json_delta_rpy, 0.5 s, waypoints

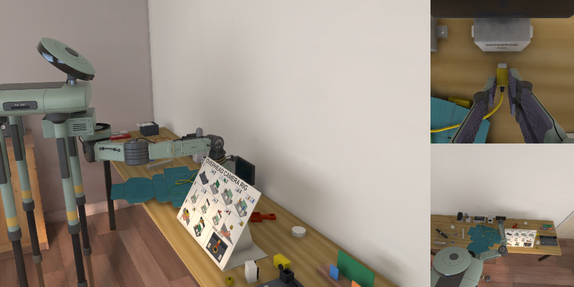R 802 -160 53, 30 7 -95, 23 -97 0, 18. Base. Camera 363 -1717 796, 22 92 -31, 97 -24 0

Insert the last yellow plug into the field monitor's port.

{"arm": {"position": {"x": 21.4, "y": 6.0, "z": -1.9}, "rotation": {"roll": -0.3, "pitch": -0.4, "yaw": 0.5}, "grip": 0.00}, "base": {"forward": 0.1, "left": 0.0, "turn_left": 0.0}}
